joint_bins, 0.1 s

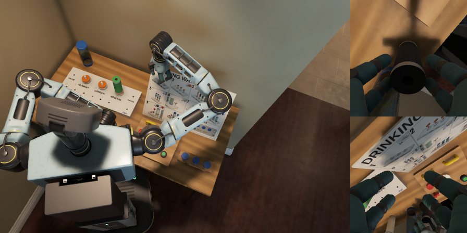R joints 122 73 -102 115 -74 102 20, 402 -313 311, 0 0 -100, -92 -38 0, 38, tips 19 -27 131, 19 28 131, -19 27 131, -19 -27 131. L joints 96 -4 -110 119 -95 69 -55, 214 -64 96, 0 0 -100, -100 -4 0, 44, tips 19 30 131, 19 -30 131, -19 -29 131, -19 30 131. Torso joints 682. Base. Camera -250 -197 1322, 40 -14 -91, -16 -98 8

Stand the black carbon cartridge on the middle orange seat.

128 128 128 128 128 128 128 87 128 128 128 128 128 128 128 128 128 128 128 128 128 128 128 128 128 128 128 79 128 126 128 128 130 128 128 131 128 128 125 128 128 128 128 128
